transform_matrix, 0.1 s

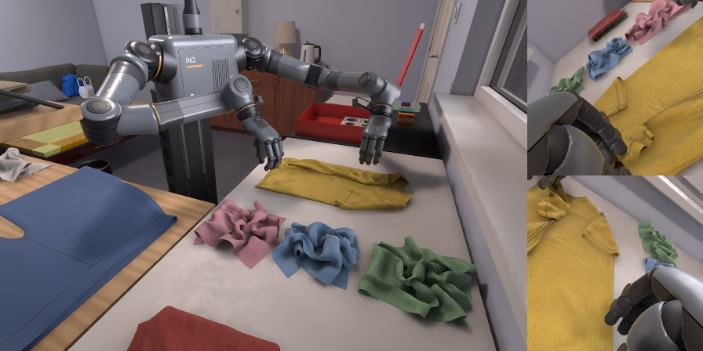R 483 -45 838, 0 0 -100, 100 9 0, 29, tips 16 24 123, 26 69 125, 6 69 124, -15 70 121. L 648 224 821, 2 -9 -100, -42 90 -9, 12, tips 17 -33 123, 25 -62 125, 6 -61 125, -14 -59 121. Base. Camera 1045 -570 1199, -66 59 -47, 67 74 0
right matrix: -0.093 0.996 -0.004 0.483 0.996 0.093 0.004 -0.045 0.005 -0.004 -1.000 0.838; gripper: 0.029; thumb: 0.016 0.024 0.123; index: 0.026 0.069 0.125; middle: 0.006 0.069 0.124; ring: -0.015 0.070 0.121
left matrix: -0.908 -0.418 0.021 0.648 -0.418 0.904 -0.092 0.224 0.020 -0.092 -0.996 0.821; gripper: 0.012; thumb: 0.017 -0.033 0.123; index: 0.025 -0.062 0.125; middle: 0.006 -0.061 0.125; ring: -0.014 -0.059 0.121
base: 0.000 0.000 0.000

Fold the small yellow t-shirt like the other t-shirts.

right matrix: -0.093 0.996 -0.005 0.484 0.996 0.093 0.005 -0.045 0.005 -0.004 -1.000 0.838; thumb: 0.016 0.023 0.123; index: 0.025 0.069 0.125; ring: -0.014 0.069 0.120
left matrix: -0.909 -0.417 0.026 0.651 -0.417 0.904 -0.090 0.226 0.014 -0.093 -0.996 0.815; gripper: 0.006; thumb: 0.017 -0.037 0.123; index: 0.025 -0.059 0.125; middle: 0.006 -0.058 0.125
